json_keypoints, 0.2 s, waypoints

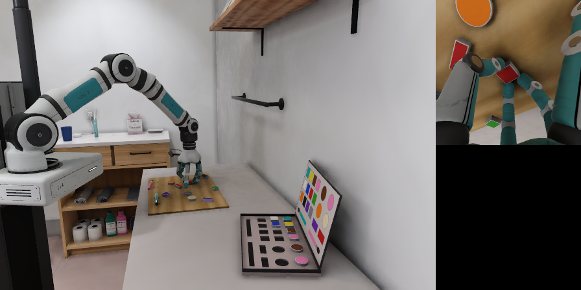R 420 517 25, 0 0 -100, 94 34 0, 27, tips 0 -22 147, 108 -35 133, 13 17 148, -12 18 148, -110 -35 132. Base. Camera 717 -851 474, -12 97 -20, 99 12 -2
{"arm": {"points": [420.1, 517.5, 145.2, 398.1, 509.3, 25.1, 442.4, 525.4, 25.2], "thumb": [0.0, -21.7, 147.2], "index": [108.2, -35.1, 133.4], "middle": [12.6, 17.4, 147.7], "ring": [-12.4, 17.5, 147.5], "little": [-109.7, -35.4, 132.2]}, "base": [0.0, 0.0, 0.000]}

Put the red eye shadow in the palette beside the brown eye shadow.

{"arm": {"points": [420.1, 517.6, 145.2, 399.9, 510.0, 25.2, 440.7, 524.8, 25.3], "thumb": [0.0, -20.6, 145.2], "index": [110.2, -35.6, 131.4], "middle": [12.0, 15.8, 145.8], "ring": [-11.9, 16.0, 145.7], "little": [-109.7, -35.9, 131.7]}}
